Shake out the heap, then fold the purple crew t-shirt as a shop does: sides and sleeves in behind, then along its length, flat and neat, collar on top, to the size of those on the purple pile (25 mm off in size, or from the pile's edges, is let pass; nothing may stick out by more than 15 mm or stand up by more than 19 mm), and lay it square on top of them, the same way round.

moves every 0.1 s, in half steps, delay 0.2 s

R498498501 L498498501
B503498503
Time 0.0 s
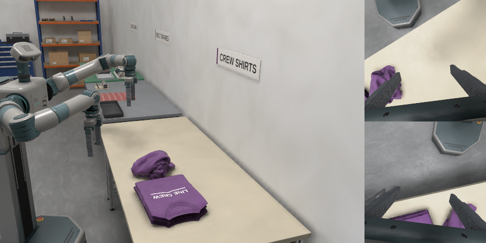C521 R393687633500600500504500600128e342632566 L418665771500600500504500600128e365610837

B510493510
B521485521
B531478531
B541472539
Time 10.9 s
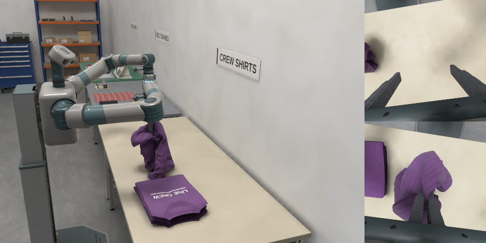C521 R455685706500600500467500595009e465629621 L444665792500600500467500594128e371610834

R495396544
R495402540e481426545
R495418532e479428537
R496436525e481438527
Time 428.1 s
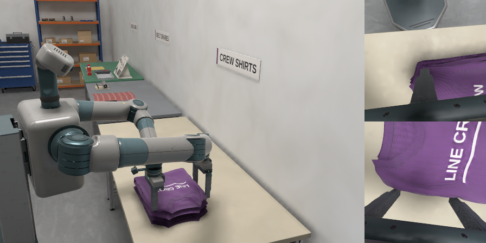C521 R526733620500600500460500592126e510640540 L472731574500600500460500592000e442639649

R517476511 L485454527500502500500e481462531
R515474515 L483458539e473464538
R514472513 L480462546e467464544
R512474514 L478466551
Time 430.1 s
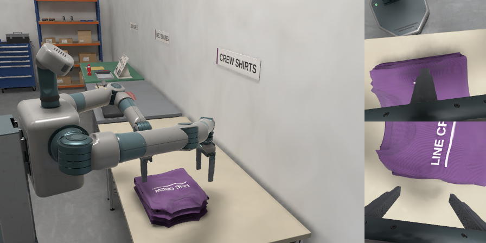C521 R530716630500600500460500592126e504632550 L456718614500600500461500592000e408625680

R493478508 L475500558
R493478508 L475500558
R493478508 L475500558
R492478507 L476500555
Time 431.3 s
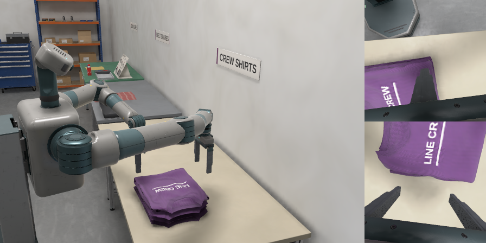C521 R528708635500600500460500592126e500628555 L446718638500600500461500592000e384624689

hold
R497498495
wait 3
L498502497
L496506497
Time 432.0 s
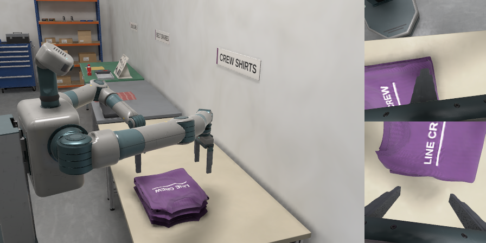C521 R528708635500600500460500592126e501628554 L446718638500600500461500592000e384624689

L497510499
L496514500500498500500
L496518500
L494522501
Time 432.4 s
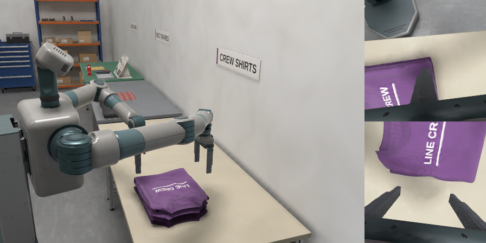C521 R528708635500600500460500592126e501628554 L446720638500600500461500592000e384624689

L496522500
L496522500e505510497
L497522499e508508498
L497522499
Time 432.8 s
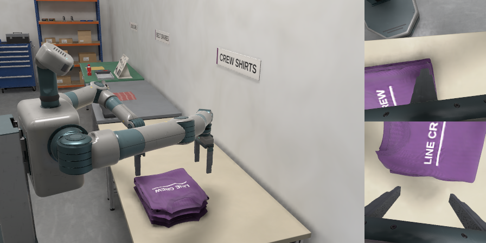C521 R528708635500600500460500592126e501628554 L445723638500600500460500592000e384626689

L497524499
L497520499
L497520499
R497498495 L497520499
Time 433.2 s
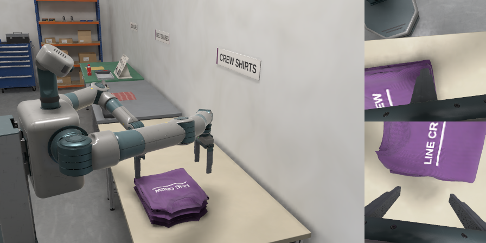C521 R528708635500600500460500592126e501629554 L445727639500600500460500592000e384628689

L499516498
L499512498
hold
L499502498
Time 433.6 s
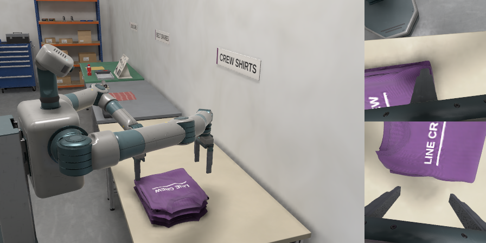C521 R528708635500600500460500592126e501629554 L444731639500600500460500592000e384630689

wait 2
L499492498
L499482498
L501466497501500502500
L501456497501500502510
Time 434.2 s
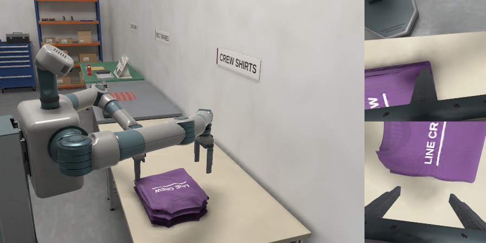C521 R528708635500600500460500592126e501629554 L444731639500600500460500592000e384630689

L504450491501500502508
L508448486500500500520
L515450478
L523456471500500500515
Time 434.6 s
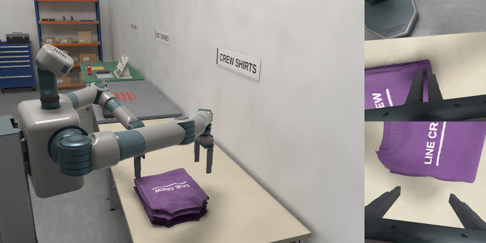C521 R528708635500600500460500592126e501629554 L444725639500600500460500592007e384627689

L527458467
L530460463500500500515
L530462460e549476484
L530462460500500500515
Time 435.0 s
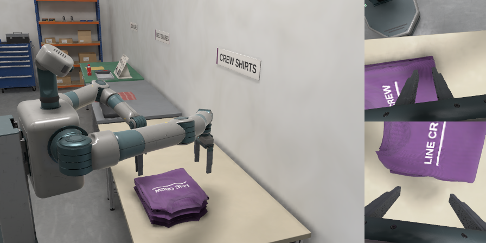C521 R528708635500600500460500592126e501629554 L448718635500600500460500592034e388624688

L531460462
L530462460500500500515
L531462462
L531460462500500500515
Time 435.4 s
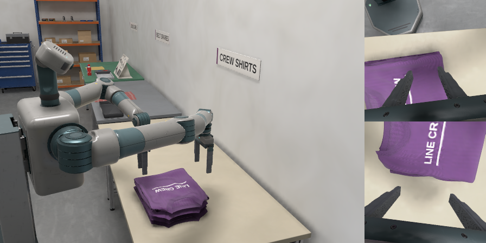C521 R528708635500600500460500592126e500628554 L453712629500600500460500592064e395620686

L530462460
L530460460502500499514
L530460460
L531460462500500500513
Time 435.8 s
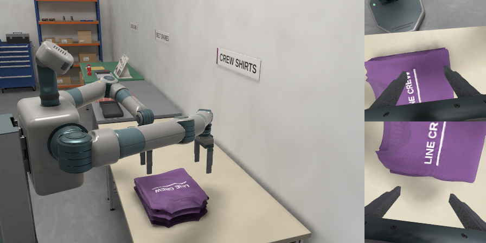C521 R528708635500600500460500592126e500628554 L458706624500600500460500592094e402616683

L528464464
L526466465500500500506
L522472469e531482478
L519476476e524482482
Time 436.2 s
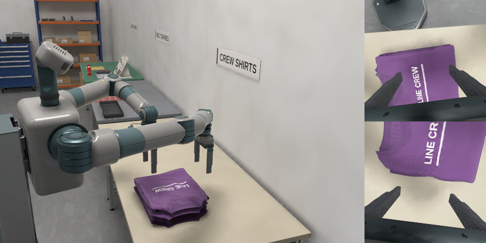C521 R528708635500600500460500592126e500628554 L463700618500600500460500592121e409613679

hold
L504490491
hold
hold
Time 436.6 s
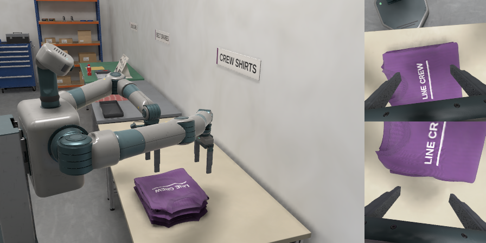C521 R528708635500600500460500592126e501628554 L466696614500600501460499592127e413610676

hold
R500494484 L504500503500500500495
R501490472503500501500 L508502510500500500484
R503482452 L512506518
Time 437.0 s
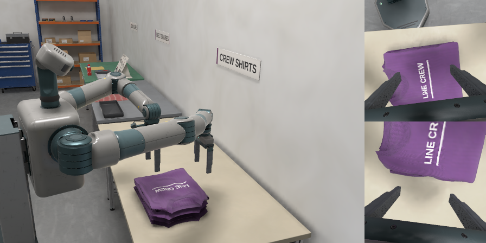C521 R528708635500600500460500592126e501628554 L466696614500600500460500592127e413610676

R507478439506502503500 L515508523500500500487
R508472427e559472412 L519510530
R508470420507500505500 L521510534500500500486
R507468418506500503500 L522510536
